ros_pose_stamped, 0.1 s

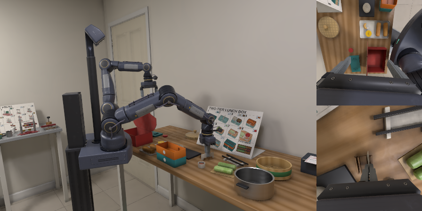R 614 -234 33, -1 0 -100, 12 -99 0, 2. L 358 196 355, 2 -6 -100, -93 -36 0, 110. Base. Camera 51 -1419 559, 22 96 -16, 97 -23 -5
right_pose: {position: {x: 0.6136, y: -0.2341, z: 0.0333}, orientation: {x: -0.998, y: -0.058, z: 0.003, w: 0.001}}
right_gripper: {position: 0.0018}
left_pose: {position: {x: 0.3584, y: 0.1958, z: 0.3553}, orientation: {x: 0.824, y: -0.566, z: 0.023, w: 0.019}}
left_gripper: {position: 0.1098}
base: {forward: 0.0000, left: 0.0000, turn_left: 0.000}

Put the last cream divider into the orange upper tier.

right_pose: {position: {x: 0.6136, y: -0.2343, z: 0.0333}, orientation: {x: -0.998, y: -0.058, z: 0.003, w: 0.001}}
right_gripper: {position: 0.0000}
left_pose: {position: {x: 0.3556, y: 0.2315, z: 0.3737}, orientation: {x: 0.824, y: -0.566, z: 0.005, w: 0.004}}
base: {forward: 0.0001, left: 0.0001, turn_left: 0.000}
